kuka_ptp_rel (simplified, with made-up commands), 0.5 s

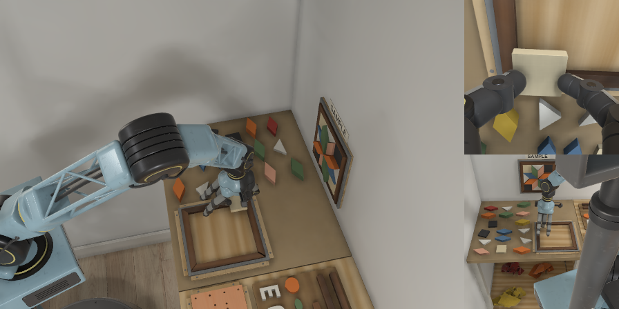R joints 34 51 39 109 -42 33 -131, 699 -15 71, 5 13 -99, -94 33 0, 32, tips 0 -28 176, 30 109 169, 0 27 178, -30 109 169. Torso joints 579. Base. Camera 255 -829 1376, 31 58 -76, 86 -51 -4

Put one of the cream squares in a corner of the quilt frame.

PTP_REL {A1 0.75, A2 0.66, A3 -0.79, A4 0.74, A5 -0.97, A6 -1.33, A7 -0.72}
GRIP(16.9)
